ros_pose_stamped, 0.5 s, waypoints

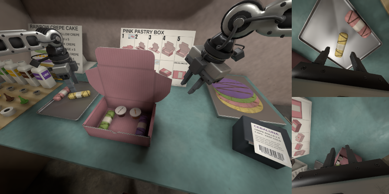R 461 -72 161, 17 25 -95, -76 -59 -29, 32. L 489 434 78, 0 0 -100, 88 47 0, 65. Base. Camera 123 16 389, 74 14 -66, 18 -98 0
right_pose: {position: {x: 0.4609, y: -0.0721, z: 0.1611}, orientation: {x: -0.890, y: 0.429, z: -0.023, w: 0.153}}
right_gripper: {position: 0.0322}
left_pose: {position: {x: 0.4888, y: 0.4344, z: 0.0785}, orientation: {x: -0.515, y: -0.857, z: 0.002, w: 0.000}}
left_gripper: {position: 0.0648}
base: {forward: 0.0000, left: 0.0000, turn_left: 0.000}

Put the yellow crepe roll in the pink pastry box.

right_pose: {position: {x: 0.4609, y: -0.0721, z: 0.1609}, orientation: {x: -0.890, y: 0.429, z: -0.023, w: 0.153}}
left_pose: {position: {x: 0.4910, y: 0.4339, z: 0.0309}, orientation: {x: -0.516, y: -0.857, z: -0.001, w: -0.003}}
left_gripper: {position: 0.0588}
